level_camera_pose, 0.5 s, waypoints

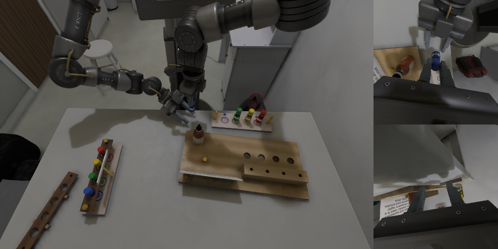R 3 640 456, 75 53 -40, 47 0 88, 48. L 14 529 454, 0 100 0, 44 1 90, 19. Base. Camera 666, -1 84 54, 100 1 0
R501660364575553460547500588048 L504632364500600500544501590019 B500500500

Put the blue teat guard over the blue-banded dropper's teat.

R501660364574553459548500588048 L528625362500600500544500590000
